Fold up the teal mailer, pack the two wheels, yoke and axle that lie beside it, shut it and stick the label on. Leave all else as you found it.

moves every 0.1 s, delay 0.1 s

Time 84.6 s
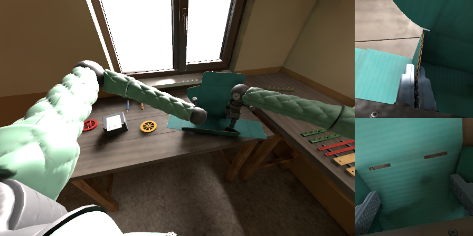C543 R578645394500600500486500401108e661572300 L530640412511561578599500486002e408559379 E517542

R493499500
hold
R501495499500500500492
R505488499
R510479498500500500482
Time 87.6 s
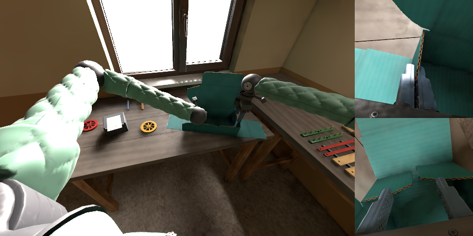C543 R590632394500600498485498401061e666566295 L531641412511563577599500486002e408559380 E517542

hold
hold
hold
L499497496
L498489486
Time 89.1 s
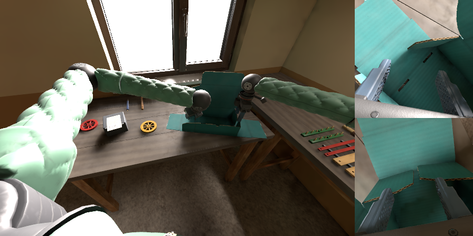C543 R590631394500600500485500401060e667565294 L521628396493588547584480550073e400563377 E517542

L488494493481471486511e484512493
L489496493481472487500
L490498494482471487500
L490511494485471491500
L491523496488472495500
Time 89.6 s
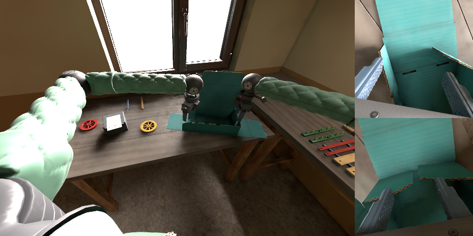C543 R590631394500600500485500401060e667565294 L516626392500599513542488590085e390570372 E517542

L493530497490475498500
L494529498493480500500
L497518499496488500500
hold
hold
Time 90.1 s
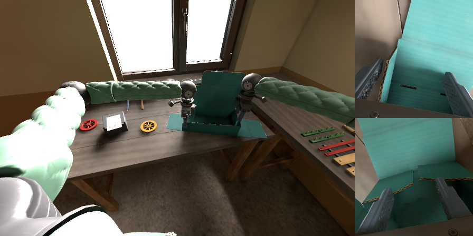C543 R590631394500600500485500401060e667565294 L512639392500600499508501600085e388578370 E517542

hold
L499502505501492501500
L497505511501483501505e504502501
L498504516500479500500
L499501519500481500500
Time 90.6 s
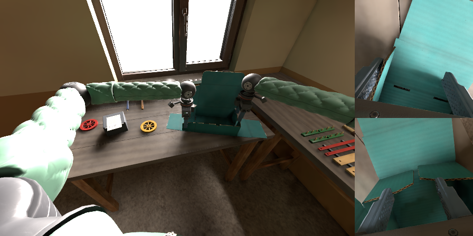C543 R590631394500600500485500401060e667565294 L512641395499600500493500600086e389578370 E517542

L503501520
L506499519501500500490
L511499513501511500500
L516498507500518500482
L522499501500521500500
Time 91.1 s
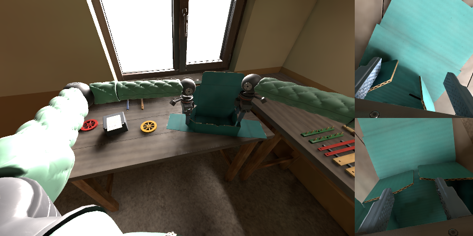C543 R590632394500600500485501401059e667565294 L515641404500600500490500600078e394579372 E517542

L525498499500519500500
L529499496501514500500e528500510
L530498495501508500504e530500510
L528498495e528503508
L527499495500501500514e528505507
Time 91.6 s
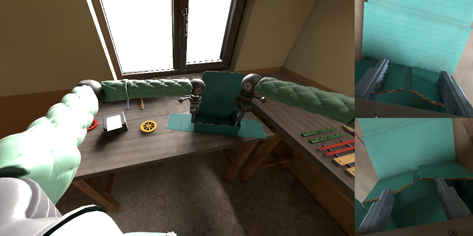C543 R590631394500600500485500401060e667565294 L528641403500600501515499599076e406578377 E517542

L525499495e526504506
L523499495500500500513
L518499496
L514499497500500500510
L510499498
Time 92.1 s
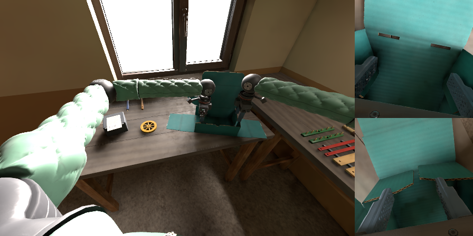C543 R590631394500600500485500401060e667565294 L539641401499600500516500599108e416579379 E517542

L508499499
L504499499
L500498499500500500490
L496492500500500500490
L492485501500500500490
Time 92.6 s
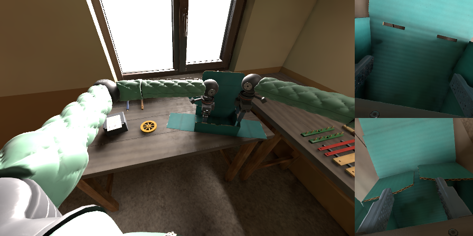C543 R590631394500600500485501401060e667565294 L541641400499600500516500599109e417579379 E517542

L487475502500500500490
L482470502500499500493
L477467502500498499500
L473472502500494500500e477488496
L467482500500483500500e474491494
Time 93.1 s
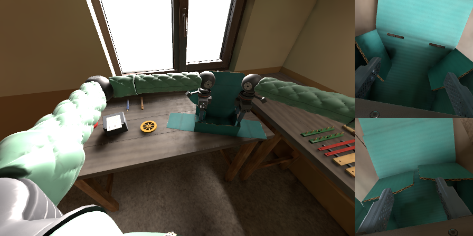C543 R590631394500600500485500401060e667565294 L533628402500600501514499599092e407573378 E517542

L464492499500472500500
L463499500499467500500
L465504501499466500508
L469509501499467499500
L472514503498466499500e477509489
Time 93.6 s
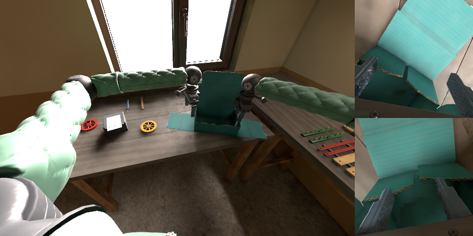C543 R590631394500600500485500401060e667565294 L515626402500600500463500593100e391574372 E517542

L475517504498466498500
L476519505498466498500
L476521505498467498500
L475520505498466498500
L477520504498467498500
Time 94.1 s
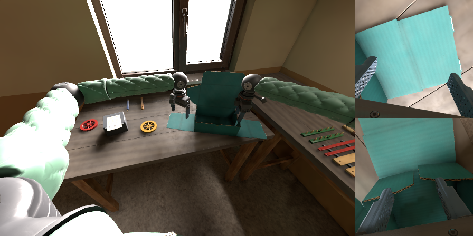C543 R590631394500600500485500401060e667565294 L502636405505600498417505555100e379579365 E517542

L480518504499471499500e486508490
L487510503499482499500
L496503501500493500500
L500499499500499500500
hold
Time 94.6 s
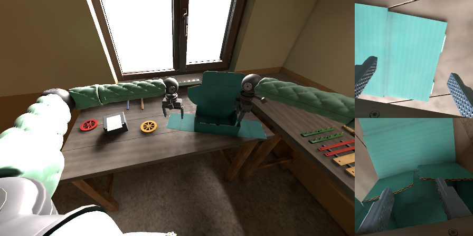C543 R590632394501600500485500401060e667565294 L495643407507600498403507524100e374581362 E517542

L501500499
L504509499
L506518499
L506519499
L505515499
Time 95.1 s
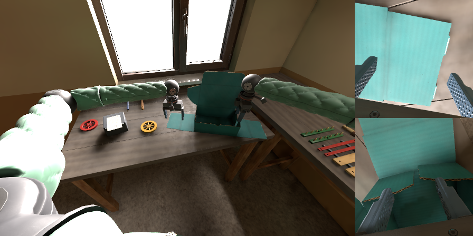C543 R590632394501600500485500401060e667565294 L496647407507600498403508524100e375584362 E517542

L504509498
L505503498
L507502498500500499500
L508501497
L507501497503500497500
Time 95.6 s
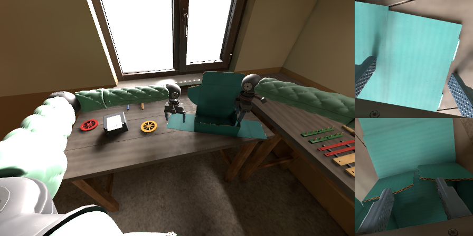C543 R591632394501600500485500401060e667565295 L498650407506600499403506524102e378585363 E517542

L505500498505500497500
L504500498508500496500
L504499498509500495500
L504499498510500495500
L505499499510499495500e494502496
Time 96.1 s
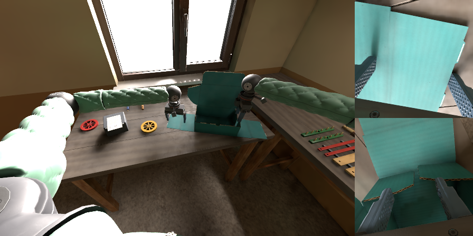C543 R591632394501600500485500401060e667565295 L499650407509599511403506524102e374585361 E517542

L504499499510498495500
L504499500509498495500
L505499500507496496500
L505498501505494495500
L505497501502493494500
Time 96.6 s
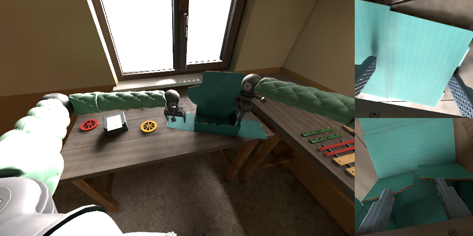C543 R591631394501600500485500401060e667565295 L499650407511595528402506519103e372586359 E517542

L504496501500493493500
L504491499499497491500
L504485497500500488488
L503480497500501486500
L502479497499500486476
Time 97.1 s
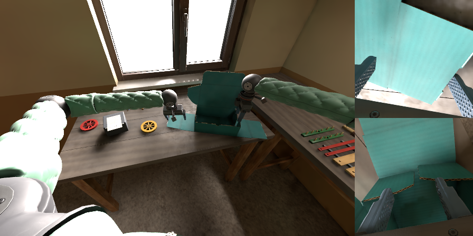C543 R591631394501600500485500401060e668565294 L499646408522593530403519513094e366586355 E517542

L502481498498500487500
L503483499499501488492e487496491
L506483498500501489500
L512484497500501490495
L518489496500501493500
